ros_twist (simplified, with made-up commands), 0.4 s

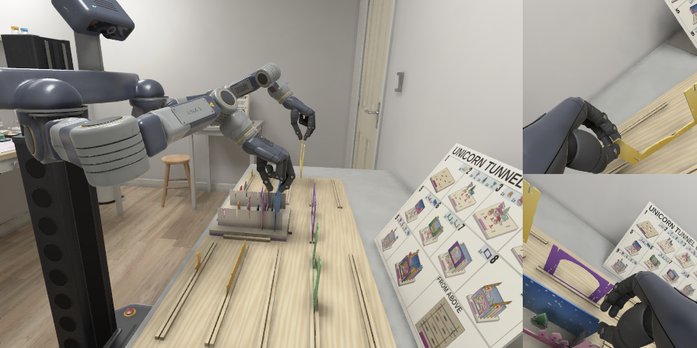R 546 -79 943, 10 5 -99, 99 -1 10, 13, tips 15 33 124, 24 61 125, 6 61 125, -10 40 61, -22 39 56. L 606 255 1012, 7 0 -100, -100 1 -7, 0, tips 15 -40 124, 23 -53 125, 6 -52 125, -10 -42 56, -22 -42 51. Base. Camera 606 -808 1197, -13 95 -29, 99 14 1

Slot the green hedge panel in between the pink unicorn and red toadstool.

right_twist: {linear: {x: 0.054, y: -0.142, z: 0.025}, angular: {x: -0.04, y: 0.04, z: 0.00}}
right_gripper: {position: 0.013}
right_thumb: {thumb_x: 0.000, thumb_y: 0.000, thumb_z: 0.000}
right_index: {index_x: 0.000, index_y: 0.000, index_z: 0.000}
right_middle: {middle_x: 0.000, middle_y: 0.000, middle_z: 0.000}
right_ring: {ring_x: 0.000, ring_y: -0.001, ring_z: 0.007}
right_little: {little_x: 0.001, little_y: -0.001, little_z: 0.007}
left_twist: {linear: {x: -0.089, y: -0.136, z: 0.070}, angular: {x: 0.00, y: 0.00, z: 0.00}}
left_gripper: {position: 0.000}
left_thumb: {thumb_x: 0.000, thumb_y: 0.000, thumb_z: 0.000}
left_index: {index_x: 0.000, index_y: 0.000, index_z: 0.000}
left_middle: {middle_x: 0.000, middle_y: 0.000, middle_z: 0.000}
left_ring: {ring_x: 0.000, ring_y: 0.000, ring_z: 0.000}
left_little: {little_x: 0.000, little_y: 0.000, little_z: 0.000}
cmd_vel: {linear: {x: 0.000, y: 0.000}, angular: {z: 0.000}}
